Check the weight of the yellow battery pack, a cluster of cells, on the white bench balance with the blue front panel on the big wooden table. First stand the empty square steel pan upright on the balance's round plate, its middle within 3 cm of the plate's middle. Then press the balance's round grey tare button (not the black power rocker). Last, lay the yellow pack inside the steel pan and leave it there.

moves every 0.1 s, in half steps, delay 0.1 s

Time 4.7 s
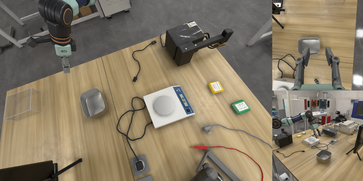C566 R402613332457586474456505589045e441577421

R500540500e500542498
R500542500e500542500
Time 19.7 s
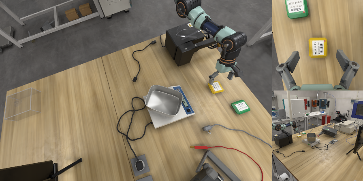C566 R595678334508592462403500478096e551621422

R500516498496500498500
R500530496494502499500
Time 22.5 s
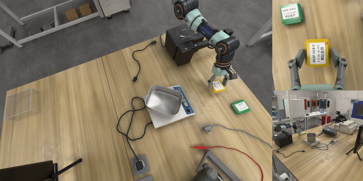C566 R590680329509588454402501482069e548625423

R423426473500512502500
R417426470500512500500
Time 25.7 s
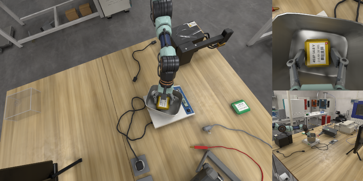C566 R513673304491588453402500519076e515615407

hold
hold
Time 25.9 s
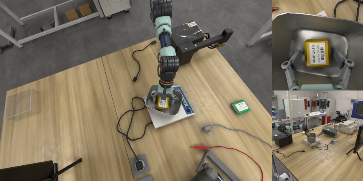C566 R513673304491588453402500519086e515615407

R500484500
R500464500
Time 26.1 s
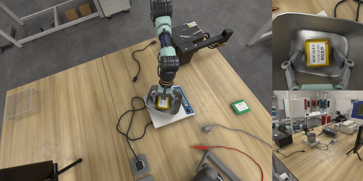C566 R513673304491588453402500519086e515615407

R500442500
R500426502502500500511
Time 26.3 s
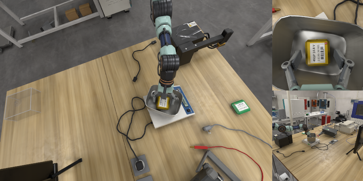C566 R513670304491588453402500519086e515615408

R500412502
R502402504
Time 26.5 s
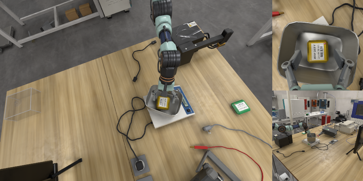C566 R513663304491588454402500519086e515615408

R501402508
R503408512
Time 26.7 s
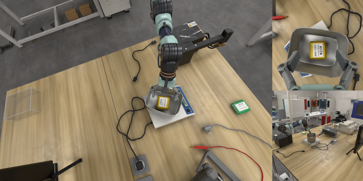C566 R513652305491588454402500519096e515614407

R501422510
R501442508
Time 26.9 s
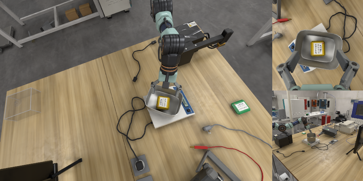C566 R513643306491588454402500519096e515613407

R502470504
hold
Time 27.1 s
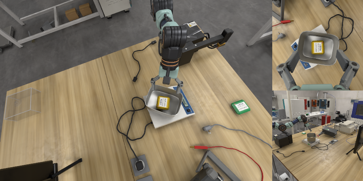C566 R513637307491588454402500519096e515612406

hold
hold
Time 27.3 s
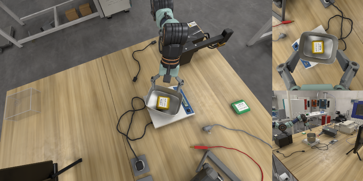C566 R513635307491588454402500519096e515611406

hold
hold
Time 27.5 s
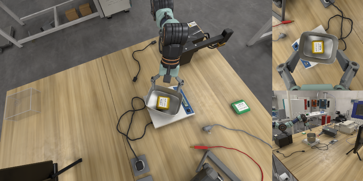C566 R513635307491588454402500519096e516611406

hold
hold
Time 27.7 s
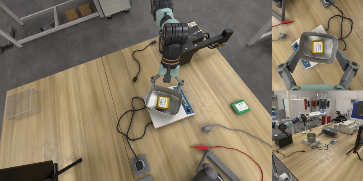C566 R513635307491588454402500519096e516611406

hold
hold
